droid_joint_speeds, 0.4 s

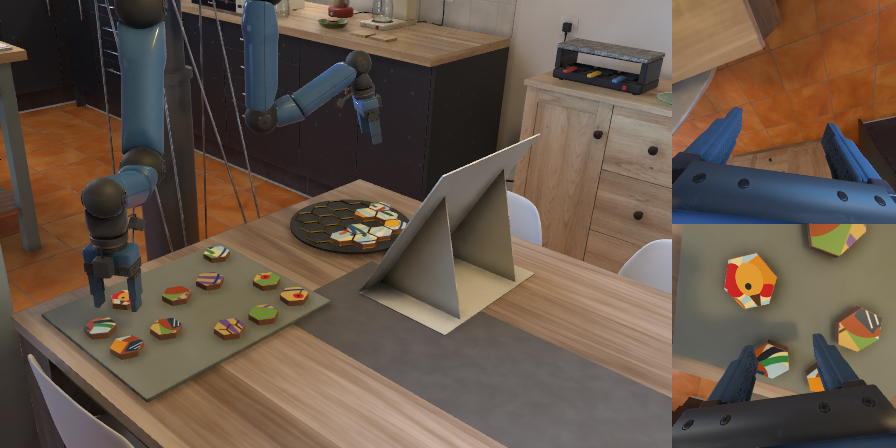R joints 53 14 94 0 -109 12, 343 -565 803, 0 1 -100, 91 42 1, 66. L joints 52 -9 132 0 -110 0, 276 466 864, 14 17 -97, -79 62 0, 94. Torso joints 640. Base. Camera 1376 -1329 1568, -51 75 -43, 82 57 3

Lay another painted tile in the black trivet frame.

[0.14, 0.16, -0.31, 0.01, 0.13, 0.10, 0.30, 0.00, 0.00, 0.00, 0.00, 0.00, 0.00, 0.00, 0.000, 0.000, 0.000, 0.000]
